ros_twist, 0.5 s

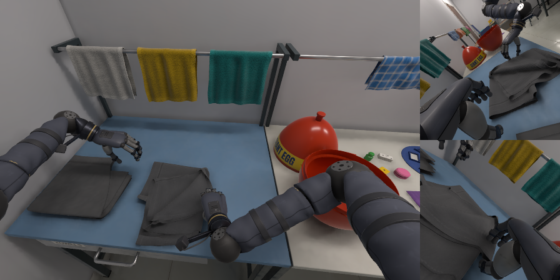R 448 11 813, 37 7 -93, 91 17 38, 41, tips 15 19 124, 21 75 126, 4 75 125, -12 75 121, -27 77 110. L 593 311 907, 1 -24 -97, -2 97 -24, 61, tips 15 -9 124, 21 -85 125, 4 -85 125, -13 -85 121, -27 -88 109. Base. Head 0 42. Camera 134 0 1418, 74 0 -67, 0 -100 0

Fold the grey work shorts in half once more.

right_twist: {linear: {x: 0.010, y: -0.010, z: -0.018}, angular: {x: 0.00, y: -0.02, z: -0.15}}
right_gripper: {position: 0.031}
right_thumb: {thumb_x: 0.000, thumb_y: 0.017, thumb_z: -0.002}
right_index: {index_x: 0.000, index_y: -0.011, index_z: -0.001}
right_middle: {middle_x: 0.000, middle_y: -0.004, middle_z: 0.000}
right_ring: {ring_x: 0.000, ring_y: -0.011, ring_z: 0.000}
right_little: {little_x: 0.000, little_y: -0.013, little_z: 0.000}
left_twist: {linear: {x: 0.000, y: 0.000, z: 0.000}, angular: {x: 0.00, y: 0.00, z: 0.00}}
left_gripper: {position: 0.061}
left_thumb: {thumb_x: 0.000, thumb_y: 0.000, thumb_z: 0.000}
left_index: {index_x: 0.000, index_y: 0.000, index_z: 0.000}
left_middle: {middle_x: 0.000, middle_y: 0.000, middle_z: 0.000}
left_ring: {ring_x: 0.000, ring_y: 0.000, ring_z: 0.000}
left_little: {little_x: 0.000, little_y: 0.000, little_z: 0.000}
cmd_vel: {linear: {x: 0.000, y: 0.000}, angular: {z: 0.000}}
head: {pan: 0.00, tilt: 0.00}
